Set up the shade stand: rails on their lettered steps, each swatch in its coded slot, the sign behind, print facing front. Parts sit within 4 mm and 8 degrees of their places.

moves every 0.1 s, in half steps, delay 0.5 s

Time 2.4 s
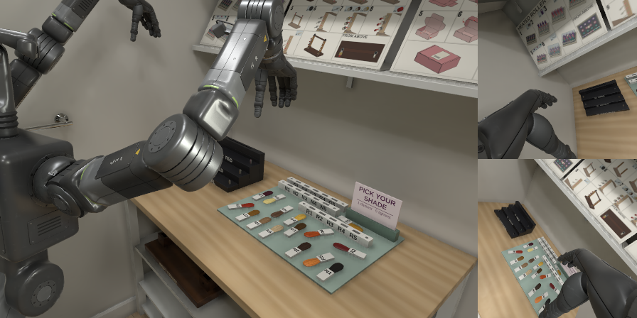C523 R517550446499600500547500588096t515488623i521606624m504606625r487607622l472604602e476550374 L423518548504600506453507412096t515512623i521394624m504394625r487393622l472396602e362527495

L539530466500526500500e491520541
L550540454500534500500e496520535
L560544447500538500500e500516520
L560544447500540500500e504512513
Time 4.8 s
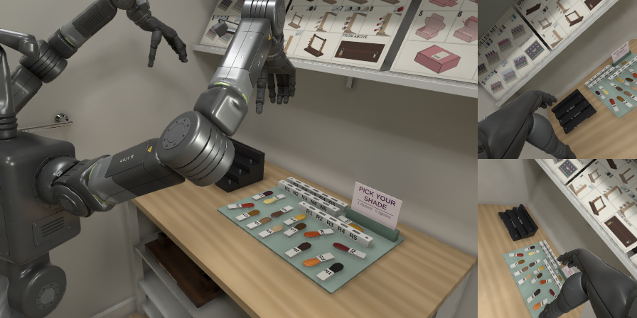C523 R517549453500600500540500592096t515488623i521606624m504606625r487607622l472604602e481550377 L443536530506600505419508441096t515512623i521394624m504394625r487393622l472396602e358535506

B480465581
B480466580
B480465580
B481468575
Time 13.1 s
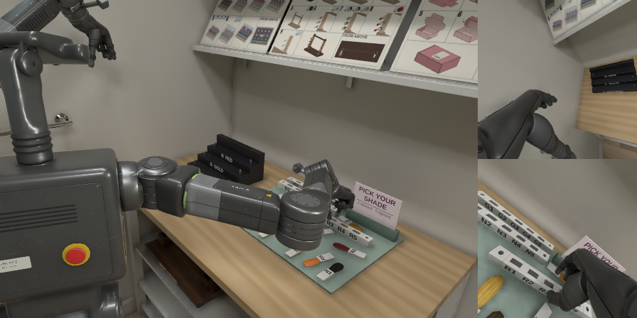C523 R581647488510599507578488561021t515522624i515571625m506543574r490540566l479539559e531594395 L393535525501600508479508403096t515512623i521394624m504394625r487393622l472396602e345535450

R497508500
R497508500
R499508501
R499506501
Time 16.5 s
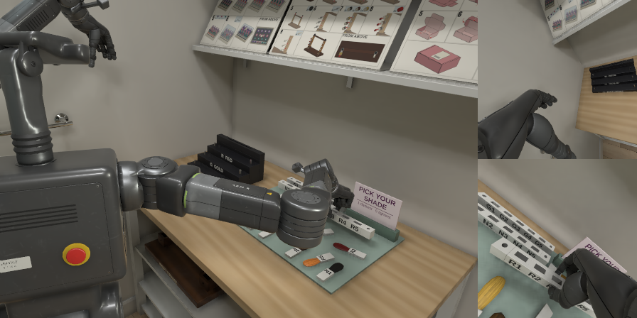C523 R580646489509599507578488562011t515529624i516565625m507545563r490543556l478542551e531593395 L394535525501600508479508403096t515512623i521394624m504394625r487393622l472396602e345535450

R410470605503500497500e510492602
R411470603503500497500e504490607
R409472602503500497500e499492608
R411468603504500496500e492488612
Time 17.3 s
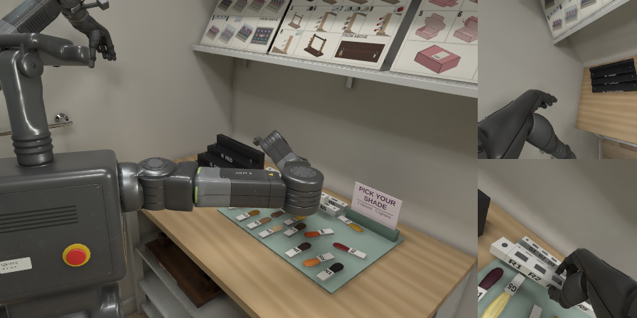C523 R550636524513599510577484562011t515529624i516565625m507545563r490543556l478542551e535591422 L393536525501600507479508403096t515512623i521394624m504394625r487393622l472396602e345536450

R411470600504500496500
R411470600
R411468600504500496500e425482606
R411470600e414482603
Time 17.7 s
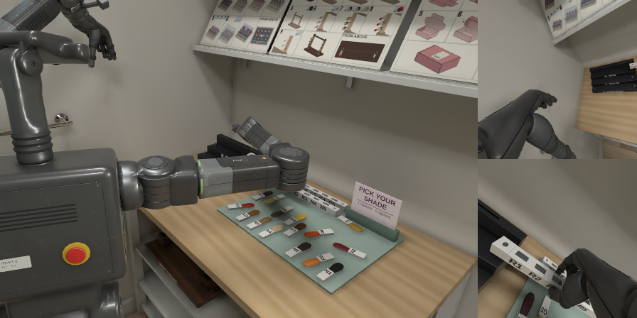C523 R533630544515598511577481561011t515529624i516565625m507545563r490543556l478542551e532588445 L393535525501600508479508403096t515512623i521394624m504394625r487393622l472396602e345535450

R412468599504500496500e405480595
R416476595
R423486590503500497500
R451516567503500497500
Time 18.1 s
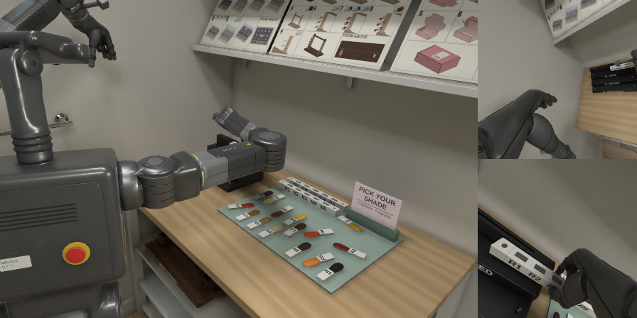C523 R515625565517598513576478561011t515529624i516565625m507545563r490543556l478542551e521586467 L393536525501600508479508403096t515512623i521394624m504394625r487393622l472396602e345535450

R478540543
R500544517
R506532506
R504514499
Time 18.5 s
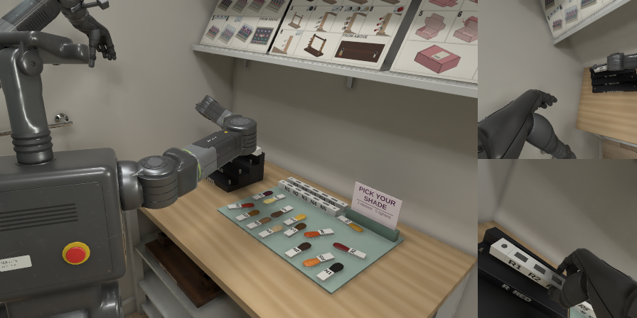C523 R498621585519597514576476560011t515529624i516565625m507545563r490543556l478542551e502582487 L393535525501600508479508403096t515512623i521394624m504394625r487393622l472396602e345535450

hold
hold
hold
Rt502512496
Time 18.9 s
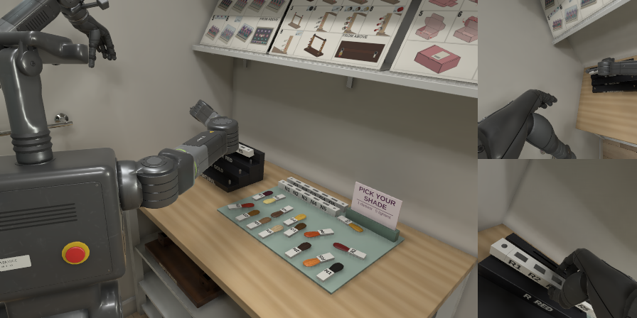C523 R494628594520597515576475560011t515528624i516565625m507545563r490543556l478542551e489585495 L393536525501600508479508403096t515512623i521394624m504394625r487393622l472396602e345535450

hold
hold
R500496494
R501494493
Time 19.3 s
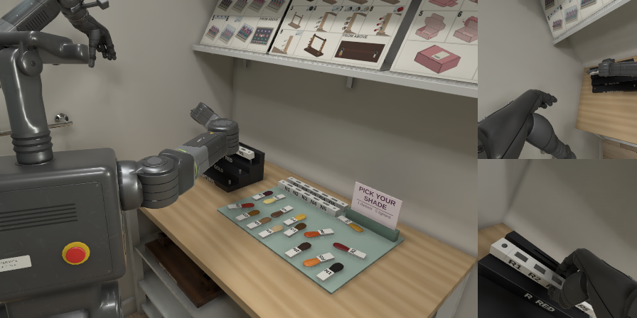C523 R494629594520597515576475560011t515528624i516565625m507545563r490543556l478542551e489586495 L393535525501600508479508403096t515512623i521394624m504394625r487393622l472396602e345535450

hold
hold
hold
hold
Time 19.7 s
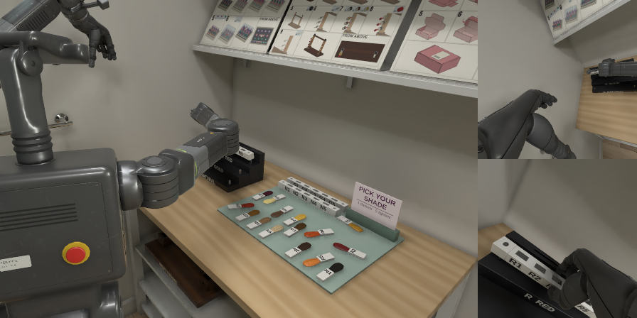C523 R494630594520597515576475560011t515529624i516565625m507545563r490543556l478542551e489586495 L393535525501600508479508403096t515512623i521394624m504394625r487393622l472396602e345535450

R501496496501498496500
R503496494501496493500
hold
R499498496
R497500497
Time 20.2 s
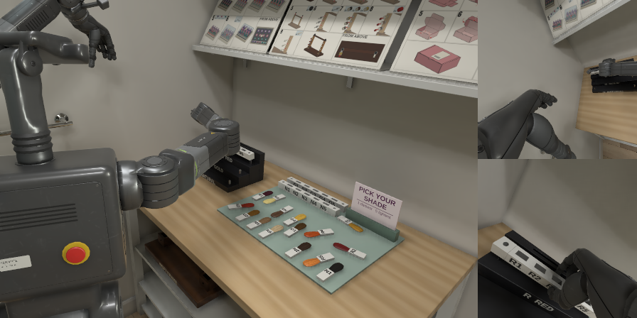C523 R495629593520597515576475560011t515529624i516565625m507545563r490543556l478542551e490586494 L393535525501600508479508403096t515512623i521394624m504394625r487393622l472396602e345535450

R497502497
hold
R500500497
R500500497
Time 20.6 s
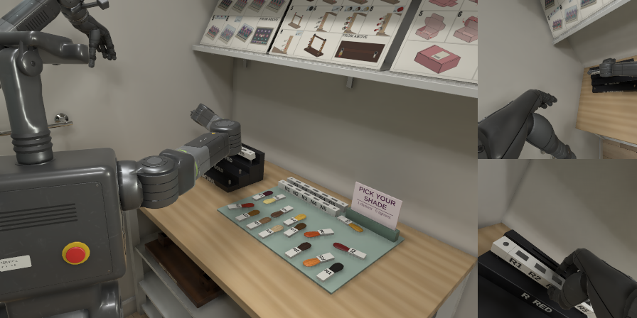C523 R495629593523596516574472561011t516529624i516565625m507545563r490543556l478542551e491586494 L393535525501600508479508403096t515512623i521394624m504394625r487393622l472396602e345535450

R499502496
R497502497
R499504496
R500504497
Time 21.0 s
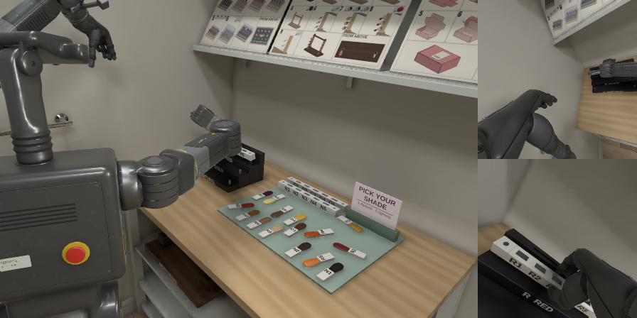C523 R495630593523596516574472561011t516529624i516565625m507545563r490543556l478542551e490587494 L393535525501600508479508403096t515512623i521394624m504394625r487393622l472396602e345535450

R500504497
R499506499
R497506497
R499506496
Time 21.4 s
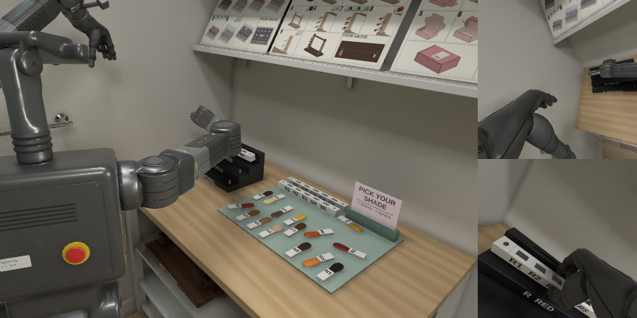C523 R495631593523596516574472561011t516529624i516565625m507545563r490543556l478542551e490587494 L393535525501600508479508403096t515512623i521394624m504394625r487393622l472396602e345535450

R499504496
hold
hold
Rt500510498i501490498
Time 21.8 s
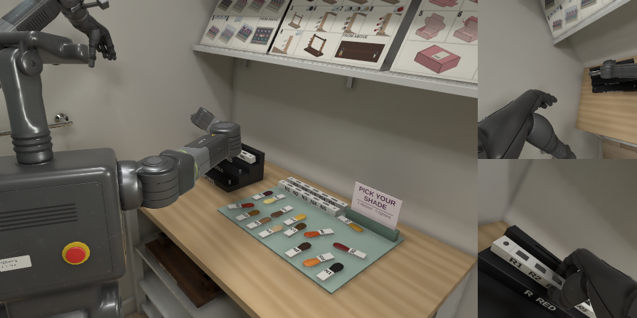C523 R495633593523596516574472561011t516528624i516565625m507545563r490543556l478542551e490588494 L393535525501600508479508403096t515512623i521394624m504394625r487393622l472396602e345535450

R497500497t500504499i500495499
Rt500499500i500500499
R497498494i500501500
R497496494t501498500i501501500
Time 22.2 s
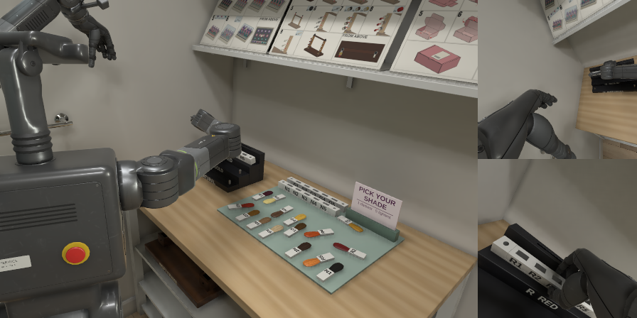C523 R495635593523596516574472561011t516529623i516565625m507545563r490543556l478542551e490589494 L393535525501600508479508403096t515512623i521394624m504394625r487393622l472396602e345535450

Ri501501500
R497492497t500498500
R496488496
R496482496
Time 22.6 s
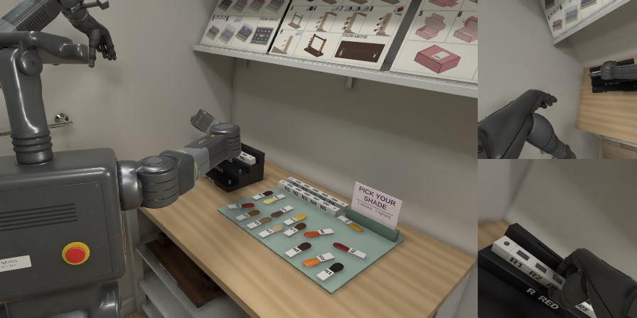C523 R495635593523596516574472561012t515528624i515566625m507545563r490543556l478542551e490589494 L393535525501600508479508403096t515512623i521394624m504394625r487393622l472396602e345535450

R497474494i500499499
R494468494i500498499e499484501
R493464493m500500501e500480500
R493460493t500499500i500501500m500499505r500499502l500499501
R493460493t499498501i499502501m500500506r500498506l501498506
